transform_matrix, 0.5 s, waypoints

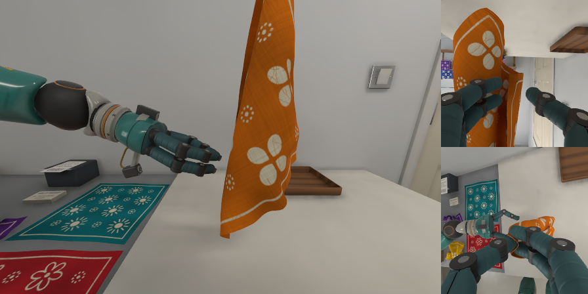R 435 -65 1250, 37 30 -88, -1 -95 -32, 0, tips 0 -4 144, 12 2 145, -12 5 145. L 462 20 993, 2 -93 -36, 100 2 2, 28, tips 0 23 145, 12 -22 147, -12 -22 147. Base. Head 0 14. Camera 201 0 1075, 97 0 -24, 0 -100 0
right matrix: 0.931 -0.014 0.366 0.435 -0.131 -0.946 0.297 -0.065 0.342 -0.325 -0.882 1.250; gripper: 0.000; thumb: 0.000 -0.004 0.144; index: 0.012 0.002 0.145; middle: -0.012 0.005 0.145
left matrix: 0.009 1.000 0.020 0.462 0.359 0.016 -0.933 0.020 -0.933 0.016 -0.359 0.993; gripper: 0.028; thumb: 0.000 0.023 0.145; index: 0.012 -0.022 0.147; middle: -0.012 -0.022 0.147
base: 0.000 0.000 0.000
head: 0.002 0.244

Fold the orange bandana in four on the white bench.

right thumb: 0.000 0.005 0.139; index: 0.012 -0.004 0.141; middle: -0.012 -0.003 0.141
left matrix: 0.009 1.000 0.020 0.461 0.359 0.016 -0.933 0.019 -0.933 0.016 -0.359 0.993; gripper: 0.024; thumb: 0.000 0.022 0.146; index: 0.012 -0.020 0.147; middle: -0.012 -0.020 0.147
